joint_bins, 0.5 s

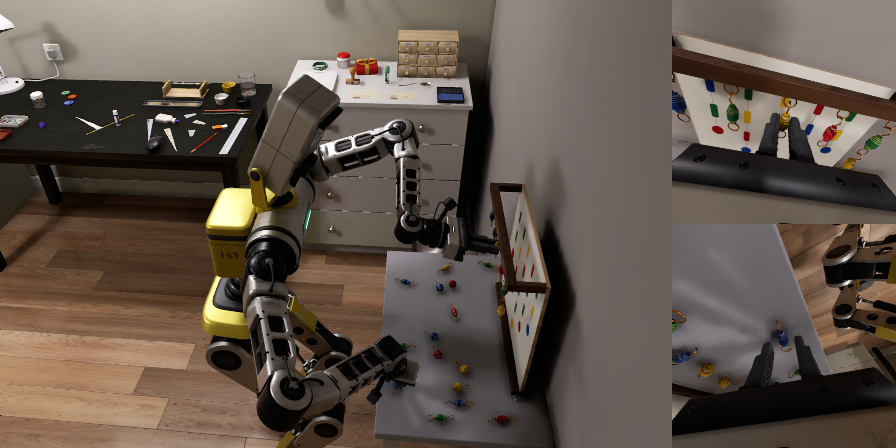R joints 72 74 -97 123 85 -52 -30, 347 -218 30, 10 39 -91, -97 24 0, 30. L joints 110 9 -109 103 27 -84 -71, 564 -21 304, 98 0 -21, 0 -100 0, 14. Torso joints 310. Base. Camera 333 -1134 1205, -10 79 -61, 99 11 -3

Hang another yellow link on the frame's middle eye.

123 125 126 124 124 133 128 70 125 127 126 126 125 129 129 21 128 128 128 128
